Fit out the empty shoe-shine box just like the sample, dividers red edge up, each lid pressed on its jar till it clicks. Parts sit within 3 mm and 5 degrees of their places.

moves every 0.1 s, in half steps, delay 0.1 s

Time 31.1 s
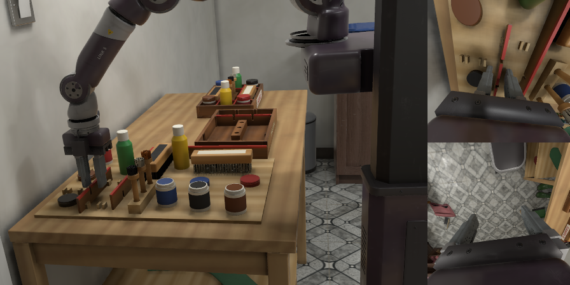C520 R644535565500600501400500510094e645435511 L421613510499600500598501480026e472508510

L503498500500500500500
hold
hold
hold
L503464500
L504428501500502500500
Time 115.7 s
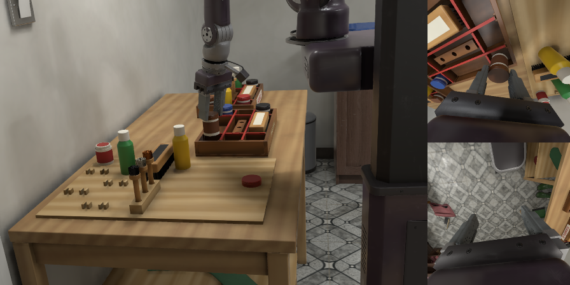C520 R644536565500600501400500510094e645435511 L490595573485597516429500430045e509471553

hold
hold
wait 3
L500520497
L497542497
L497546500
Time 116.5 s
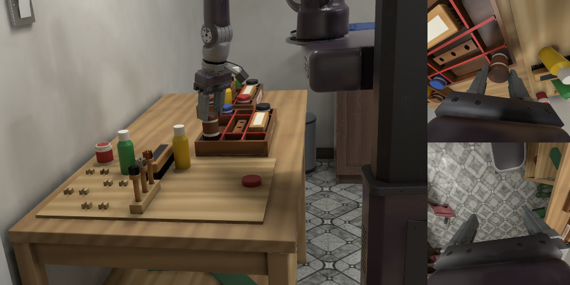C520 R644536565500600501400500510094e645435511 L490597573485598516429500430045e509473553

L500536500
L501524498
L503516497
hold
L501502498500500500510
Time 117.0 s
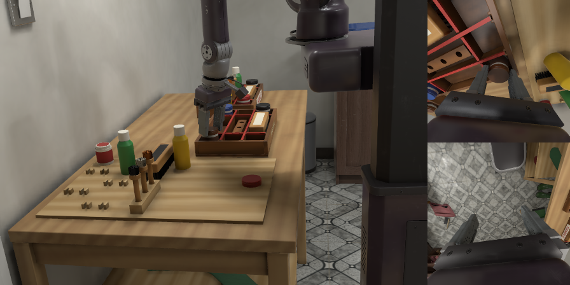C520 R644536565500600501400500510094e645435511 L489606573484597516429500430045e505481556

L501502498
hold
hold
hold
hold
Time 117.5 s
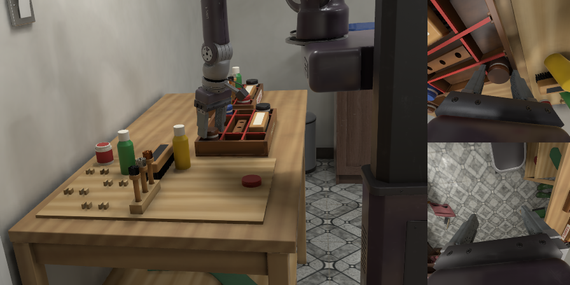C520 R644536565500600501400500510094e645435511 L489607573485597516429500430055e505482556

L504474493500498500505
L507454485500494500500
L515458468500488500500
L523474449501482498500
L530492425503474497500
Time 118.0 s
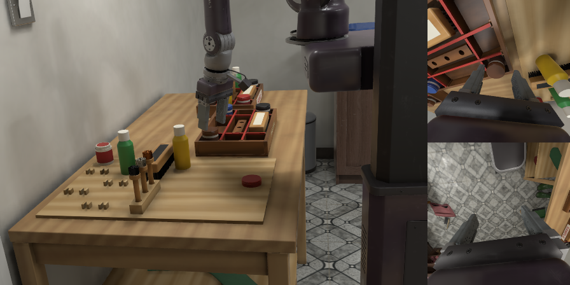C520 R644536565500600501400500510094e645435511 L490600570484597516432500427060e507475553

L536506409503468497500
L538514404501466498500
L538514401500464500500
L540514402498464499500
L540516402498464496500e463532447
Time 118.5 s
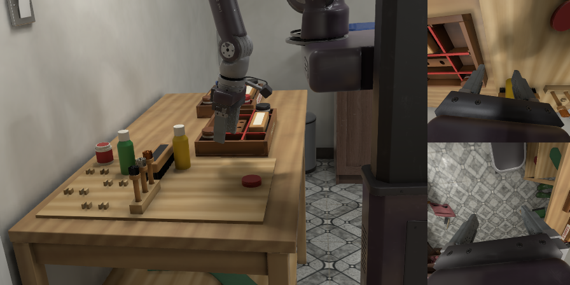C520 R644536565500600501400500510094e645435511 L500602544481597512458503409060e503477543

L540516402498464496500e458536435
L540516402495464496500
L537516408494466495500
L536514415494470495500
L529510433494476498500
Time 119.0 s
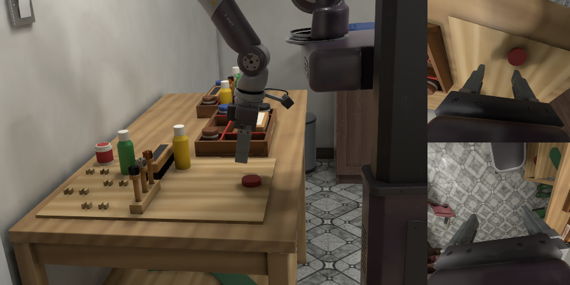C520 R644535565500600501400500510094e645435511 L508606521483598505486503401060e493485524

L521506452496482499500
L511504475497490497500
hold
hold
hold
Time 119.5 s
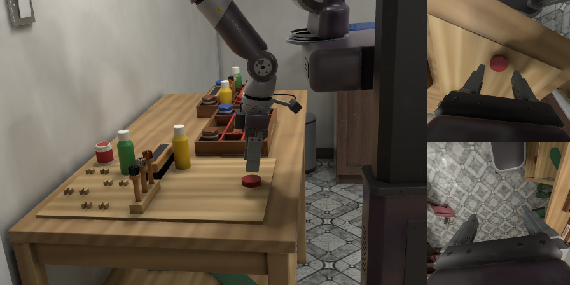C520 R644535565500600501400500510094e645435511 L512608510485599501500500400060e491489509

L501498498
hold
L500512500
L500536503
L500548503
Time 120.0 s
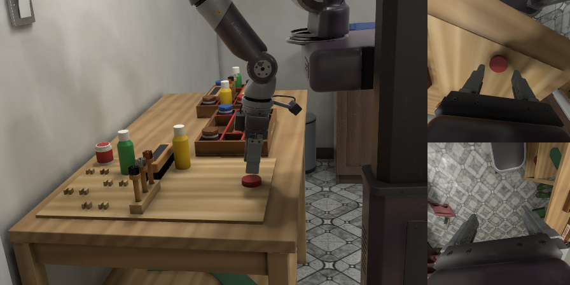C520 R644535565500600501400500510094e645435511 L512610510485599500500500400060e491490510

L502542501
L503524500
L501508498
hold
hold
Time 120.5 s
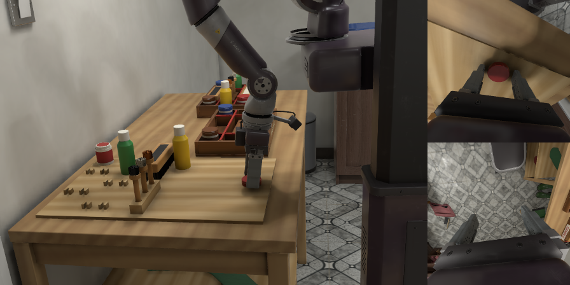C520 R644535565500600501400500510094e645435511 L512618510485599500500500400060e489500510

L502498501499500502460
L502500501499500502460
L503500500500500500460
L503500500500500500490
L503500500500500500490
